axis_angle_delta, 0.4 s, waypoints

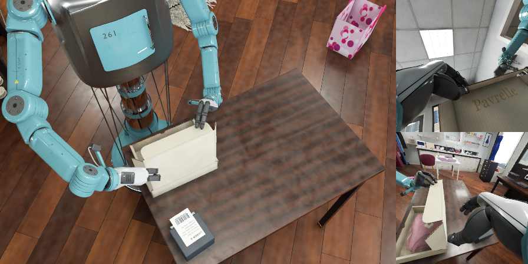R 522 -138 299, -42 28 -86, 58 82 -1, 66, tips 15 7 124, 21 88 126, 4 88 125. L 446 107 266, 75 -66 -9, -12 0 -99, 0, tips 18 -44 123, 23 -56 127, 5 -61 127. Base. Camera 1041 -193 1334, -46 23 -86, 48 88 -2

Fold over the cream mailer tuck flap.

right position: 0.1 0.0 0.0; gripper: 6.7; index: 0.0 0.0 0.0; middle: 0.0 0.0 0.0
left position: 0.1 -0.1 0.8; rotation: 0.02 1.00 -0.07 10.9; gripper: 0.2; thumb: 0.0 0.1 0.0; index: 0.0 -0.1 0.0; middle: 0.1 -0.1 0.0
base: 0.0 0.0 0.0
